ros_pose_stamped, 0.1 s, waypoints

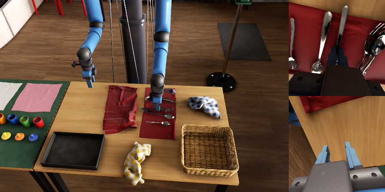R 339 -215 90, 1 0 -100, 100 0 1, 41. L 454 208 18, 0 0 -100, -100 1 0, 7. Base. Camera 1457 268 1156, -69 -9 -72, -10 99 -3
right_pose: {position: {x: 0.3390, y: -0.2151, z: 0.0897}, orientation: {x: 0.707, y: 0.707, z: 0.003, w: 0.001}}
right_gripper: {position: 0.0407}
left_pose: {position: {x: 0.4543, y: 0.2081, z: 0.0178}, orientation: {x: 0.705, y: -0.709, z: -0.001, w: 0.001}}
left_gripper: {position: 0.0068}
base: {forward: 0.0000, left: 0.0000, turn_left: 0.000}

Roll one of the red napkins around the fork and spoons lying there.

right_pose: {position: {x: 0.3390, y: -0.2150, z: 0.0897}, orientation: {x: 0.707, y: 0.707, z: -0.001, w: -0.001}}
left_pose: {position: {x: 0.4532, y: 0.2077, z: 0.0324}, orientation: {x: 0.705, y: -0.709, z: -0.001, w: 0.001}}
left_gripper: {position: 0.0000}
base: {forward: -0.0001, left: -0.0001, turn_left: 0.000}
